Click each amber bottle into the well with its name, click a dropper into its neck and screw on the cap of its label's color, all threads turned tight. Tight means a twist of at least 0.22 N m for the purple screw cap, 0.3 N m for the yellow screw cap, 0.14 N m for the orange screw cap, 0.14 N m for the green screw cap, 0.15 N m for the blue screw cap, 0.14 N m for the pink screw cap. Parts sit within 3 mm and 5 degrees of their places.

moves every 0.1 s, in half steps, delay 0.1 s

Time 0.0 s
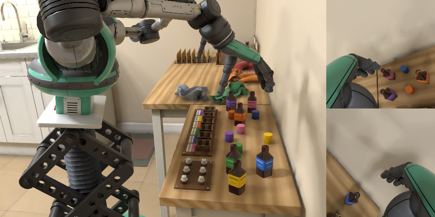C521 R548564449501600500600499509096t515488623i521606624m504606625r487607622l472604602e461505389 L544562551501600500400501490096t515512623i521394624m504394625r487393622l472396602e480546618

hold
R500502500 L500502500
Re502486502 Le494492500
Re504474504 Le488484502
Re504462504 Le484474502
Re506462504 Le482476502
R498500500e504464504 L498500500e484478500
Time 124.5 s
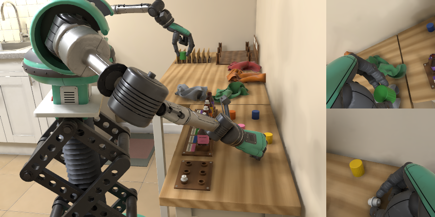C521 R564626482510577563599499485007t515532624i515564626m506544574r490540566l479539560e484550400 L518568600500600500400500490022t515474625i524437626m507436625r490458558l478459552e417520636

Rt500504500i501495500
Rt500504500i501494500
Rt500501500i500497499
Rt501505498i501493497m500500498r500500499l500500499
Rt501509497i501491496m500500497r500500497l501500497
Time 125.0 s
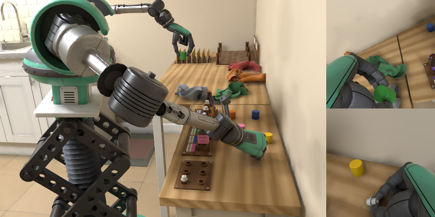C521 R564626482510577563599499485003t515534625i516559626m506544574r490540566l479539560e484550400 L518568600500600500400500490022t515474625i524437626m507436625r490458558l478459552e417520636

hold
Rt500510497i501491497m500500497r500500497
Rm500500497r500500497l501500498
Rt501510497i502490497m500500497l500500498
Rm500500497r500500497l500500498
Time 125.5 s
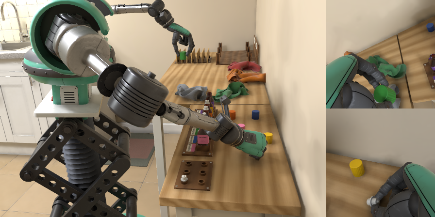C521 R564626482510577563599499485001t515535624i516558625m506544570r491540562l479539556e484550400 L518568600500600500400500490022t515474625i524437626m507436625r490458558l478459552e417520636

R500490500m500500497r499500497l500500498
R500474500t501510497m500500497l500501498
R500454506496494500500m500500497r500501497l500501498e514454494
R500436514486482502500e532424501
R497422534476468503500m500500497l500501498e548400517
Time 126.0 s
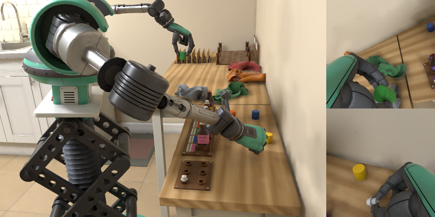C521 R563620482508578562599499488001t515535624i516558626m506544565r490540558l479540553e484546399 L518568600500600500400500490022t515474625i524437626m507436625r490458558l478459552e417520636

R487416560466458501500e559384537
R480420584458448497500m500501498r499501499l500501499e567386563 Lt501491498i500505499m499503499
R472432599450442491500e562412573
R466446609450440487500e558436585
R462458613452440483500t502510497r500502499
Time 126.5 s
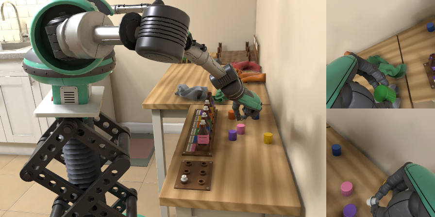C521 R559603499492594532596499528002t515535624i516558626m506545562r490542556l478541551e498522409 L518568600500600500400500490022t515473625i524437626m506436625r490458558l478459552e417520636

R462468611456440477500
R460472611457440473500
R456480613461440469500e530458615
R454484615465440465500
R452492613469442463500
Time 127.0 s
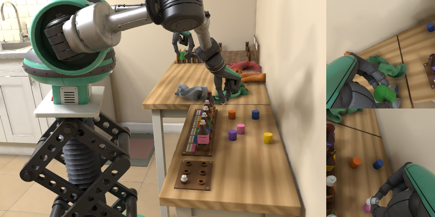C521 R549596525508599493570500572002t516535624i516558626m506545562r490543555l478541551e509510435 L518568600500600500400500490022t515473625i524437626m506436625r490458558l478459552e417521636

R454496609475446463500e512512592
R458502599481452464500e511540570
R464506583487462470500e511560548 L500498498
R473510563494472478500e507552536
R481514542498482484500e503534530
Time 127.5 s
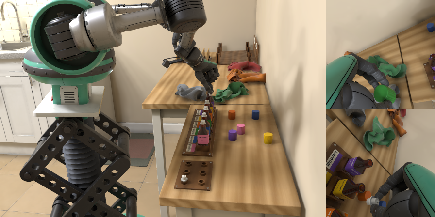C521 R540596549541590484535501594002t516535624i516558626m506545562r490543555l478541551e512514456 L518568600500600500400500490022t515473625i524437626m506436625r490458558l478459552e417520636

R491510524498488490500e500516518
R494506510
hold
R500500500502500500500
hold
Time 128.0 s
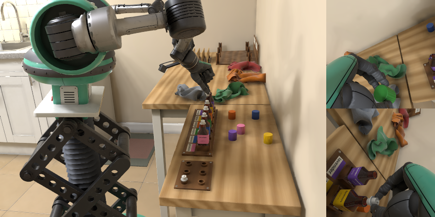C521 R539597554547587486528500596002t516535624i516558626m506545562r490543555l478541551e512518460 L518568600500600500400500490022t515473625i524437626m506436625r490458558l478459552e417520636

hold
R498504498
R498510498
R500514498
R500514500
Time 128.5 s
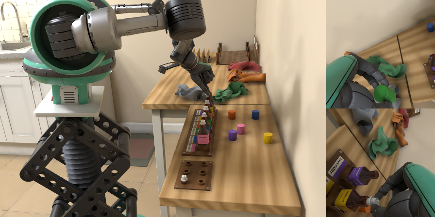C521 R539599554547587487528500596002t516535624i516558626m506545562r490543555l478541551e512519460 L518568600500600500400500490022t515473625i524437626m506436625r490458558l478459552e417520636

R500512500
R498512500t501508498i501492498e502520498
Rt501503499i500497499
R498510498t502499500i500500499
Rt503498500i500501499
